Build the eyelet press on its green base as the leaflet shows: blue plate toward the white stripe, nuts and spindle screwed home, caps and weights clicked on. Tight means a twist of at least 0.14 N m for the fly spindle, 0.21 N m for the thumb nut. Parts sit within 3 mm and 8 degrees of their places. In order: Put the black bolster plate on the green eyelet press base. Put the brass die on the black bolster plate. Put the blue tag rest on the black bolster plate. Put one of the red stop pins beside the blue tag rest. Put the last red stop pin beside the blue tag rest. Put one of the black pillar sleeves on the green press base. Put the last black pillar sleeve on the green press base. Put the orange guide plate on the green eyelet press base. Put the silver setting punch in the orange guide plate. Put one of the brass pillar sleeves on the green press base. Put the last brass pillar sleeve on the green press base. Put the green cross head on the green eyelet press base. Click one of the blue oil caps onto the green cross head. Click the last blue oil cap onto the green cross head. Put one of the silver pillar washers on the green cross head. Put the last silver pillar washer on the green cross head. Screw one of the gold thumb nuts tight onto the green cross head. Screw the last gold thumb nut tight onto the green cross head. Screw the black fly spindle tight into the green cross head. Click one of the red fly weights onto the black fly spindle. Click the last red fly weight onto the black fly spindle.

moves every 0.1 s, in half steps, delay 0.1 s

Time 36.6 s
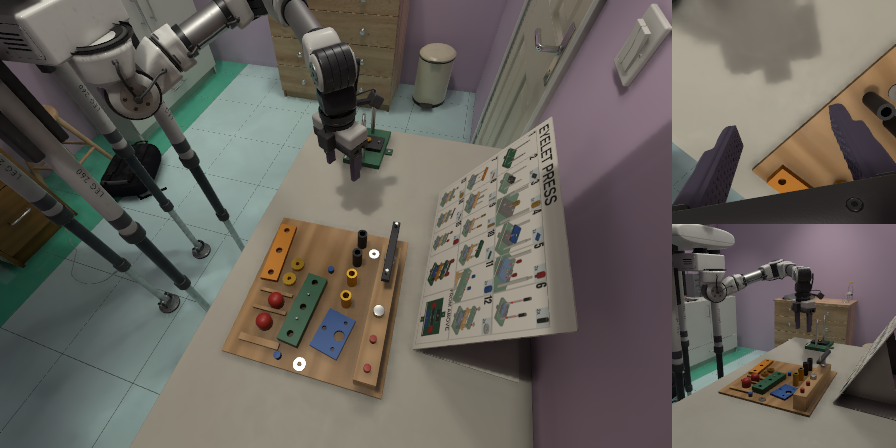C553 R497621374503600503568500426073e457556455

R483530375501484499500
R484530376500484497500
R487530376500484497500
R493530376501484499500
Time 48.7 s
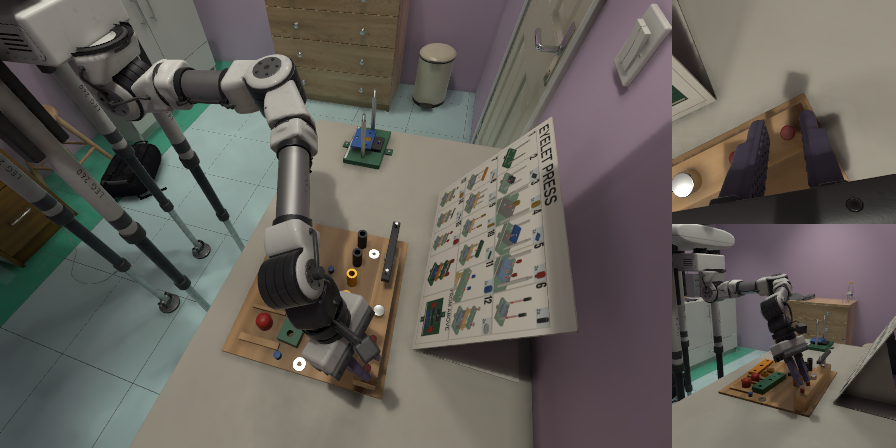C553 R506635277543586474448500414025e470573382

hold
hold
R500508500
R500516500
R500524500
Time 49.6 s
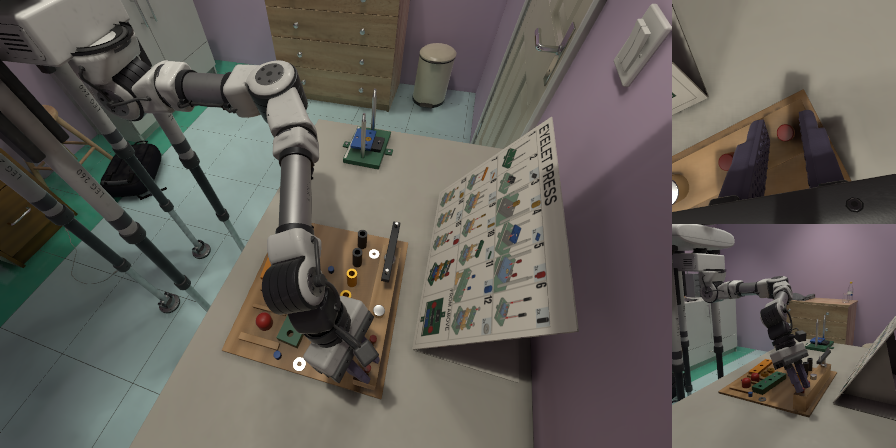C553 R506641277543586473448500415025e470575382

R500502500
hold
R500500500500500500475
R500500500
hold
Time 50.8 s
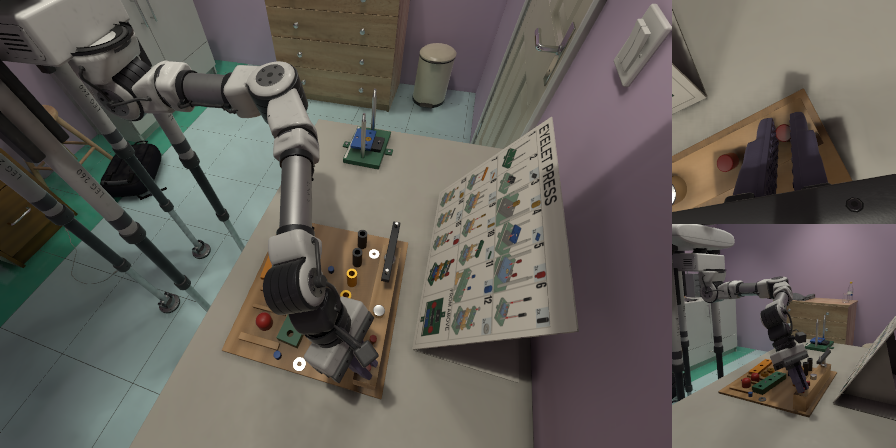C553 R506641277543586473448499415012e470576382

R503448530
R504446558
R506452593
R507466619500500500500
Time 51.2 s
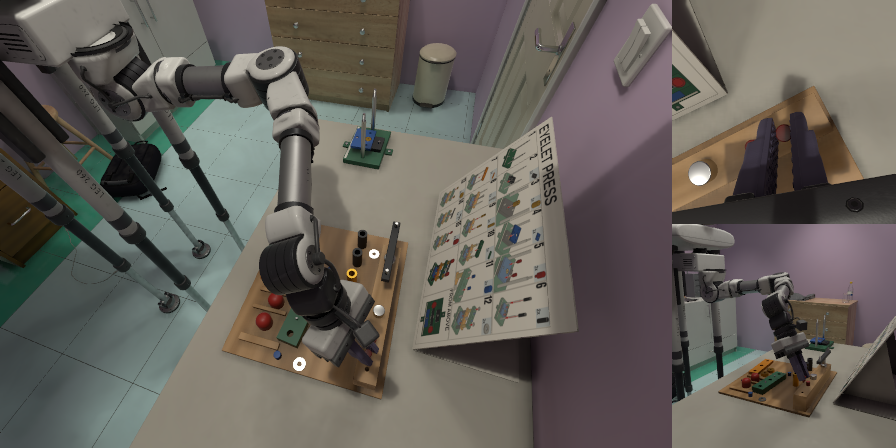C553 R507632283543586473448499415012e471570389

R509474631
R511476633
R509478631
R508478633
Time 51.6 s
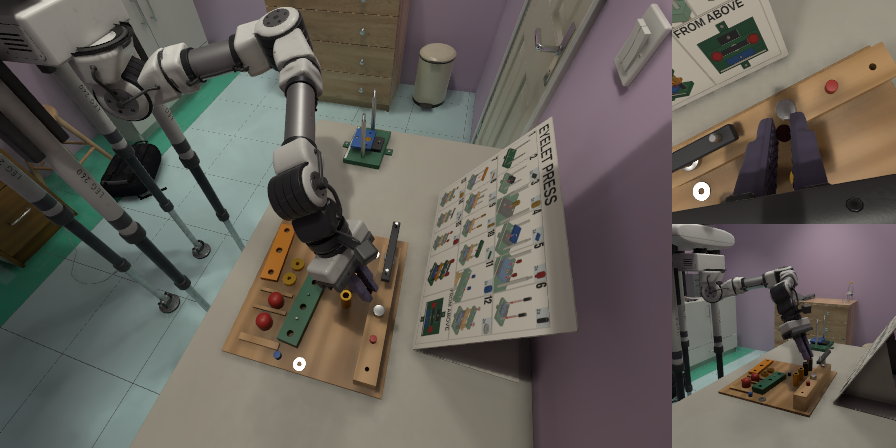C553 R508626308544586472447499415012e472564414

R509480634
R509480634
R509480634
R509480634
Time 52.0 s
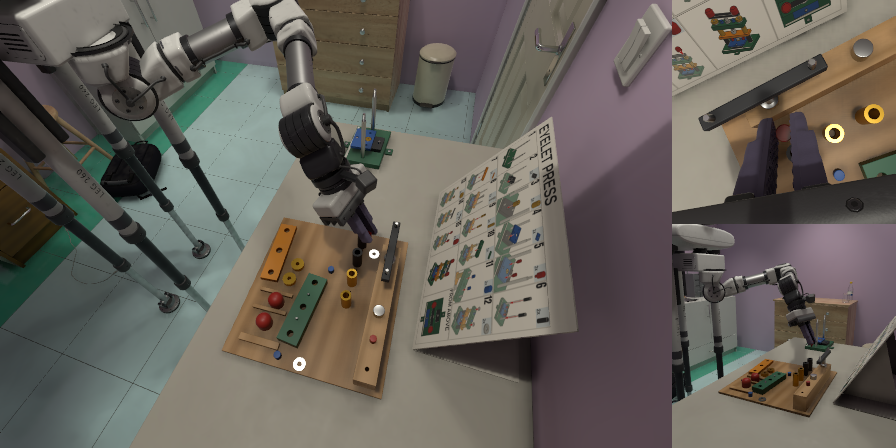C553 R510621335543586472448499415012e466561440

R511480633
R509480634
R509480634500502500500
R508480633
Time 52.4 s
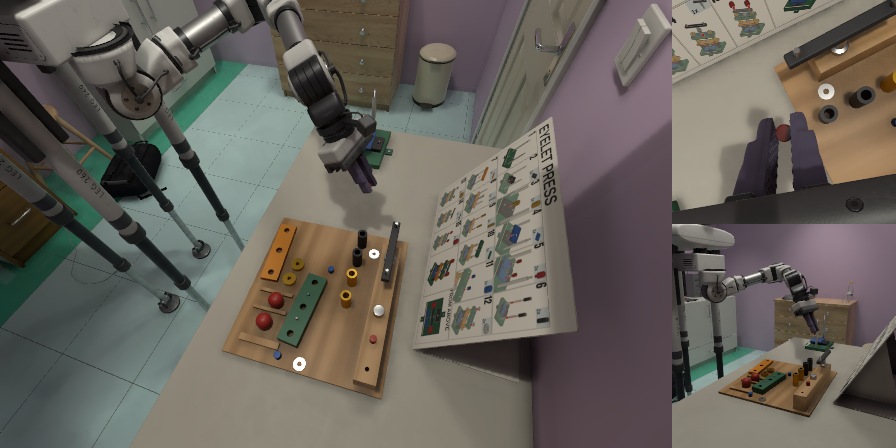C553 R512617363543586472448499415012e452560463

R509480631
R509478631
R509480634
R509480634
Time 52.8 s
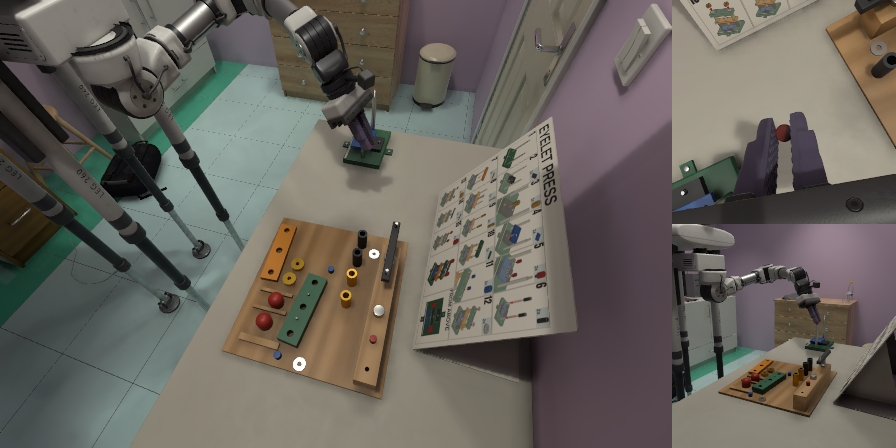C553 R514613390543586472447499415012e435562480

R509482631
R509486626
R507506607501500501500
R506534582
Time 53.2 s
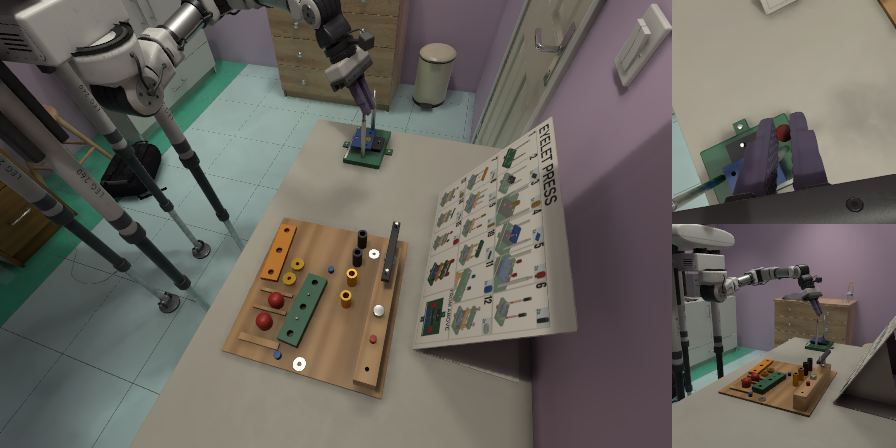C553 R516609417543586471446499416012e420566490

R505574548
R502606521
R500620506
R499616501
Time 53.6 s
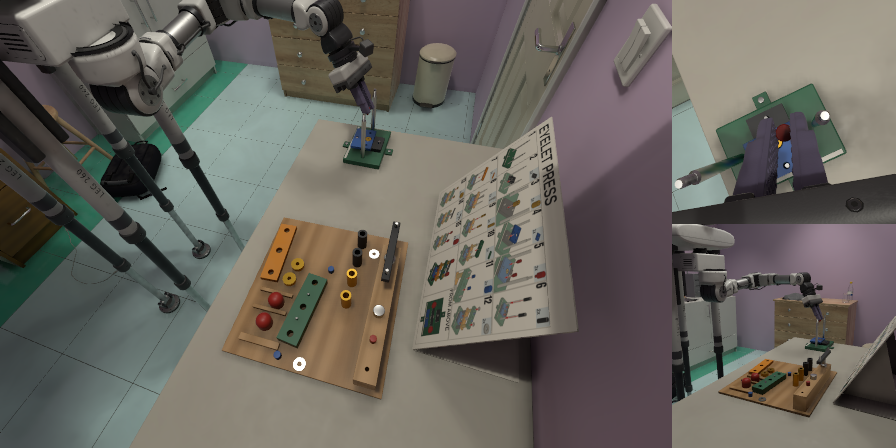C553 R516622429543586472446499416012e415575493

R500590500
R499558499
R500526500
hold
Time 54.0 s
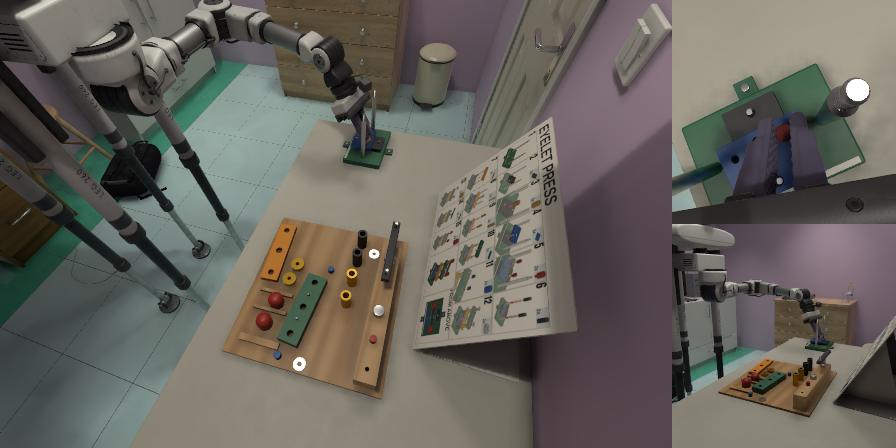C553 R516641429543586472446499416012e415584494

R500500500
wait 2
R500504500
R500508500
R501512499
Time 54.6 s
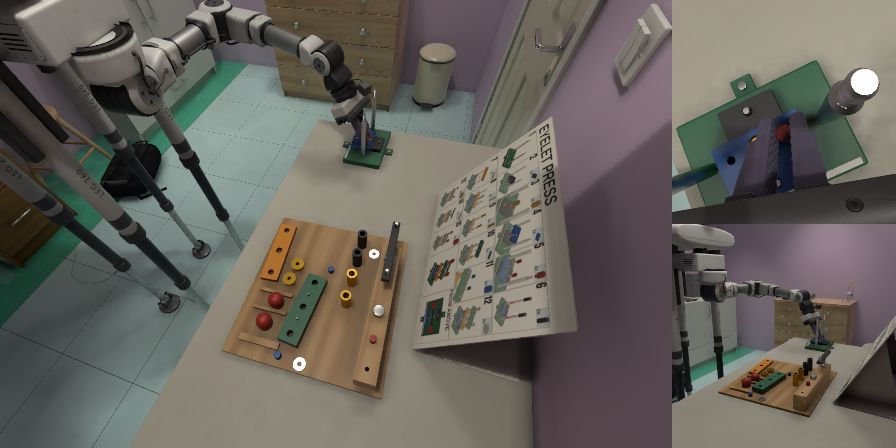C553 R516642429543586472446499416012e415585494

R501512499
R500514500
R500512500
R500508500
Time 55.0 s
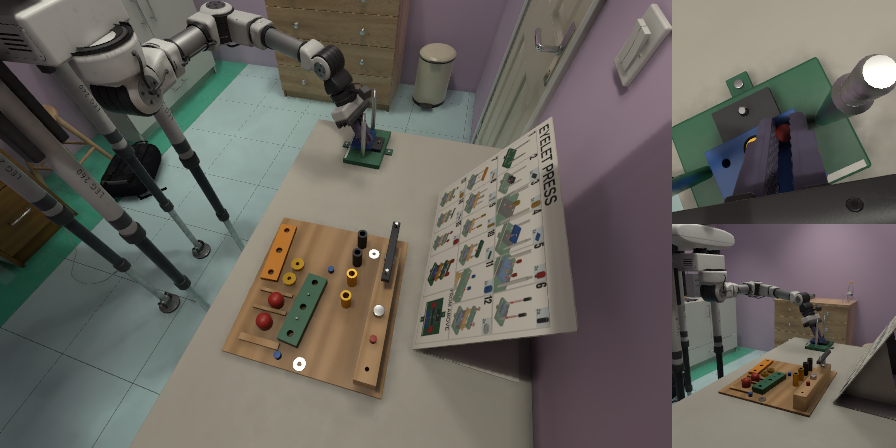C553 R516645429543586472446499416012e415586494

hold
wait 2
R500500500500500500510
R500500500500500500507
hold
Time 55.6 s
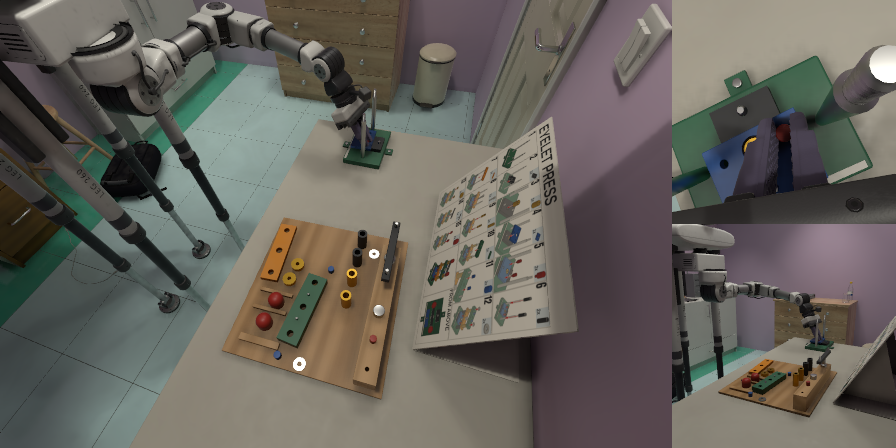C553 R516646428543586472446499416012e415587494

hold
hold
hold
hold
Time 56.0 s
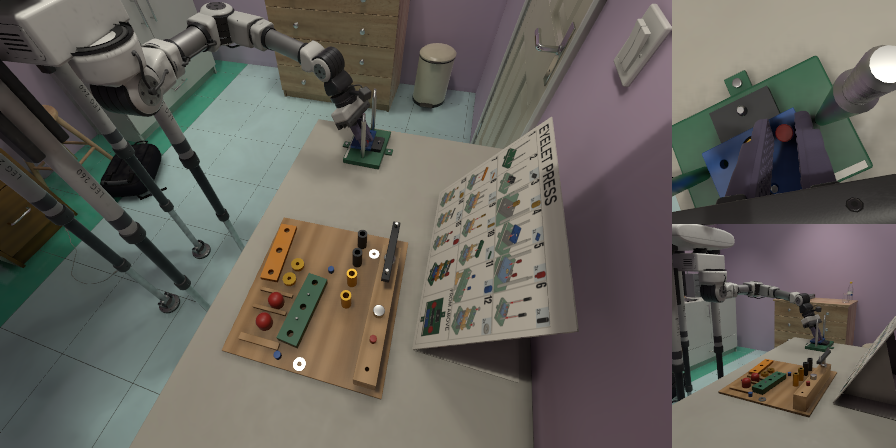C553 R516646428543586472446499416019e415587494

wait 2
R500484500
R500460500
R500424500
R500394500
R500378500
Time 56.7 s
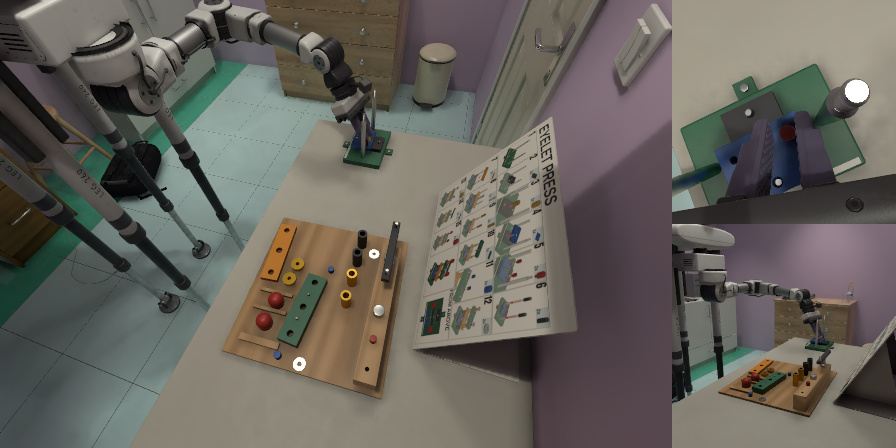C553 R516638429543586472447499415019e415583494

R500380497
R499402483
R497432462
R497466427500496503500
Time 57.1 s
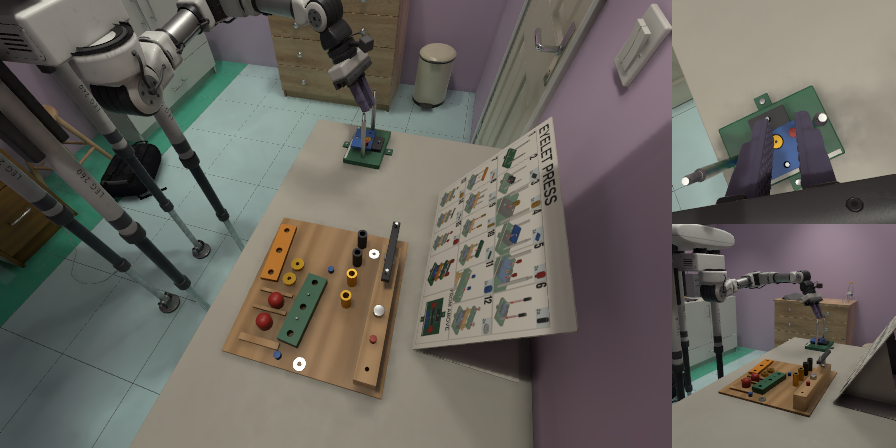C553 R516614427543586472447499415019e415571493

R498490394500494503506
R495508373501492501500
R494516369501492501500
R494518366501492501500
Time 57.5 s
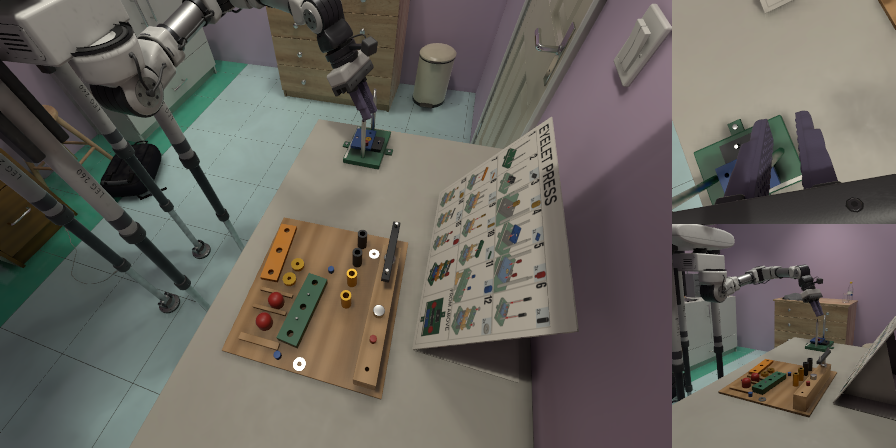C553 R516611408543587474450499414025e425563486

R494518366500492503500
R494518366500494503500
R494518366501494501500
R494518366500492500500
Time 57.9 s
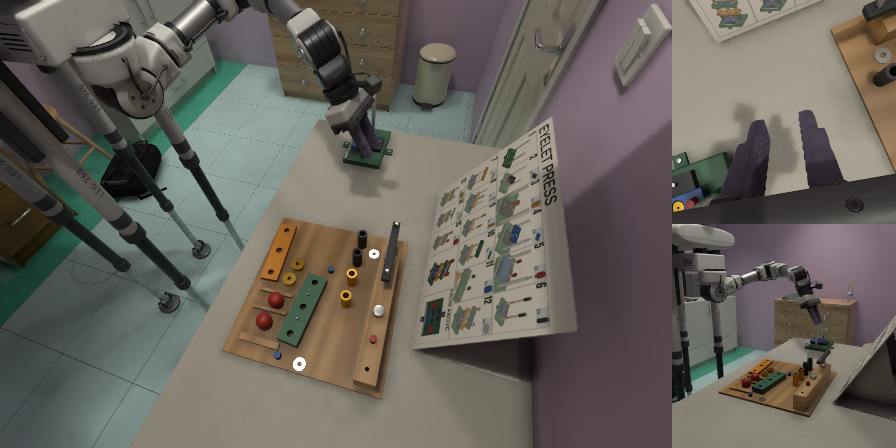C553 R514614381542588477455499411025e443557472

R494516366500492500500
R494516369500492503500
R492516367500492503500
R494518366501492501500
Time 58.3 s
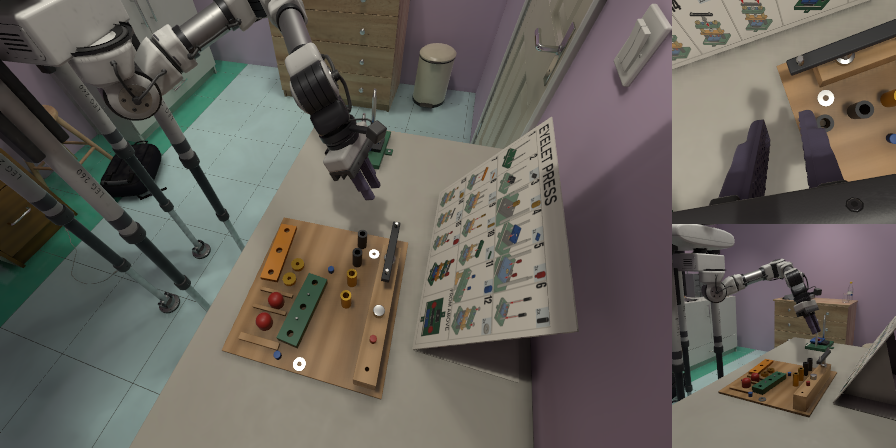C553 R513618353542588481460499408025e459555450

R494518366501492501500
R494518366501494501500
R494520369499494501500
R492526370499492501500
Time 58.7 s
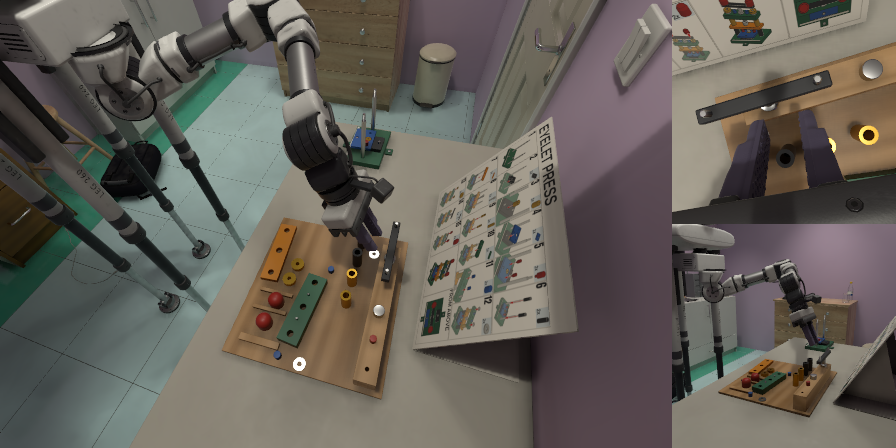C553 R512622326542589484465500406025e469557423

R494532371501492501500
R494540380501494501500
R495542394500494500500
R498540432
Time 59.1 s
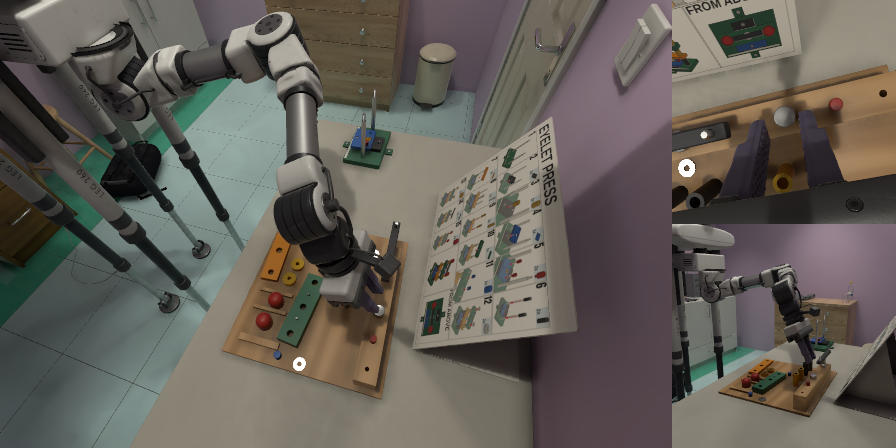C553 R510628299541590487470500405025e471564396

R500534465
R503522491
R500508497499500501500
hold
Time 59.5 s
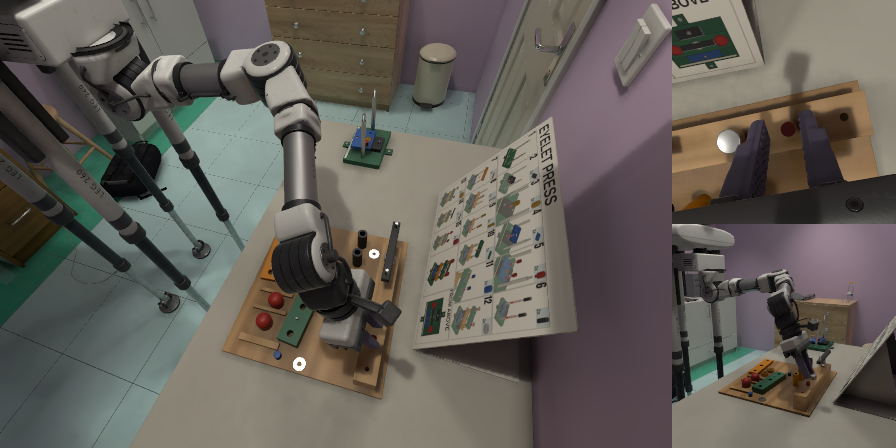C553 R510635290542590488472500404025e470569385

hold
R501508501
R500516500
R500524500
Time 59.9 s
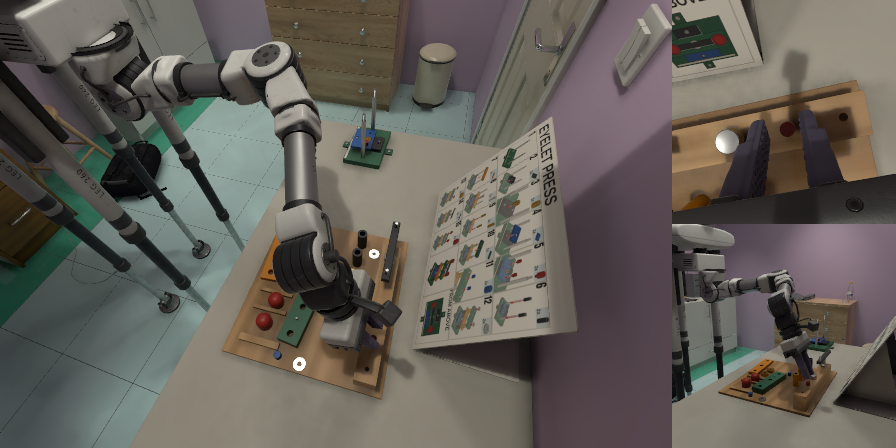C553 R510636290541590488472500404025e470569385

R500526500
R500522500
R500514500
R500506500
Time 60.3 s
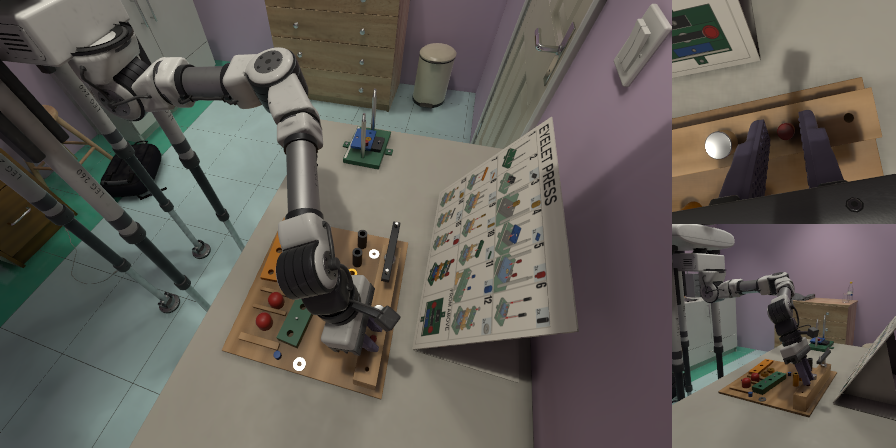C553 R510641290541590488472500404025e471572385

hold
R500500500500500500475
hold
hold
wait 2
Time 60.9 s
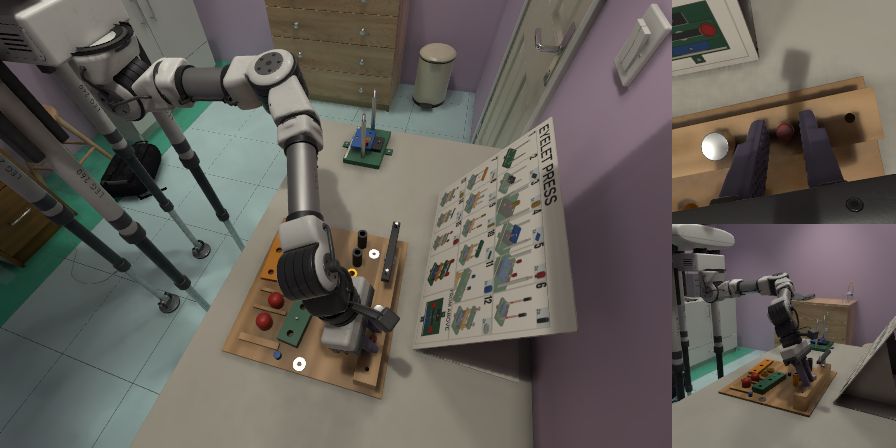C553 R510641290541590488472500404025e471572385

hold
hold
hold
R500484500
R500466506
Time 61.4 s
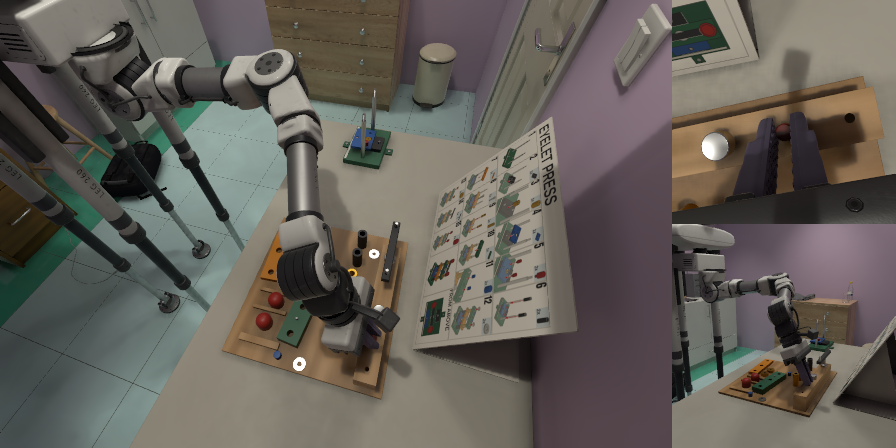C553 R509641290541590488472500404012e471572385

R502446527500498500500
R505436554
R506438585500496500500
R508450609500494500500
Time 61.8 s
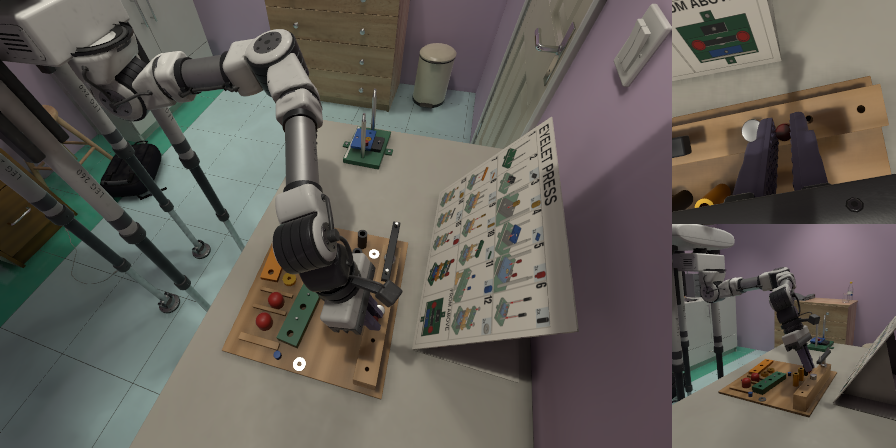C553 R510630297542590488473500404012e471566391

R509460623500494500500
R510466627501494501500
R509474628501494501500
R509480628501494501500
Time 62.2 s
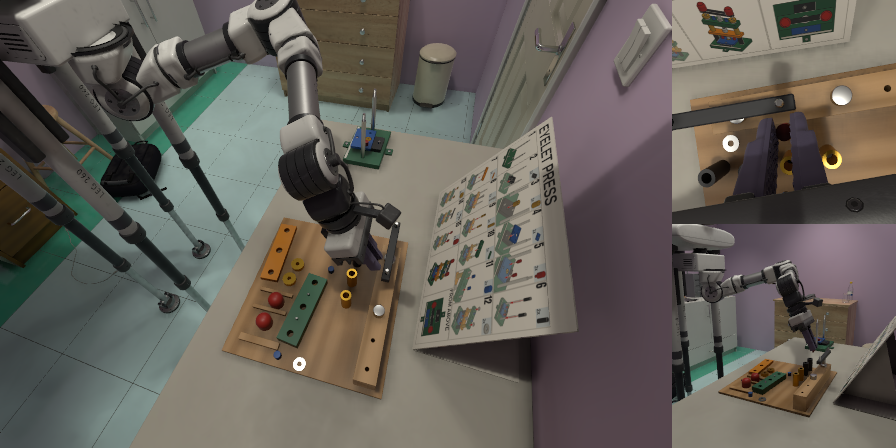C553 R512622322542590489477499403012e471558413

R509482628500494500500
R510484630500494500500
R509484631500494500500e459500612
R509484631501494501500e459524612
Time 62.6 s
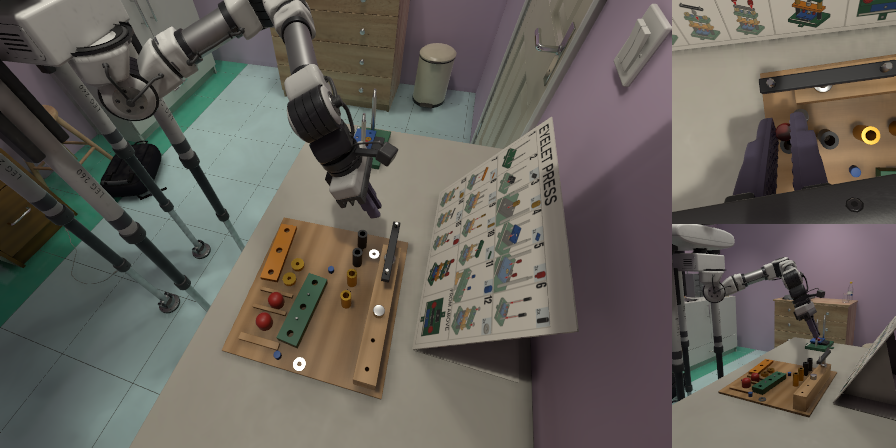C553 R514618348543590491481499402012e465554437

R510484630501494501500e453524604
R510484630501492501500
R509484628500492500500
R509482628500494500500
